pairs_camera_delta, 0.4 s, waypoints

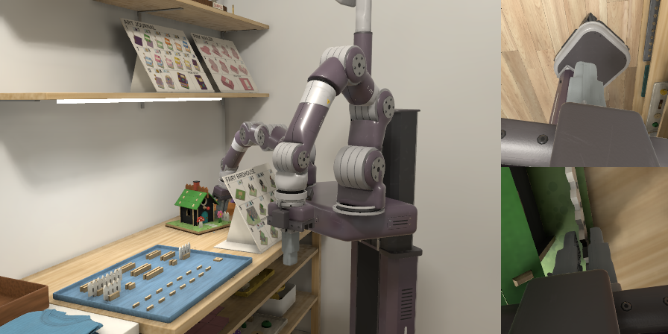R -129 199 2200, -18 94 30, 68 -10 73, 13. L 88 202 1116, 0 99 14, -75 -9 66, 0. Base. Camera 550, -1 -99 -14

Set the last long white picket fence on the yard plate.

R: position x=+10 y=-55 z=-10 rotation rx=+0.0 ry=-1.2 rz=-0.3 | L: position x=+0 y=+0 z=+0 | base forward=+0 left=+0 turn_left=+0.0
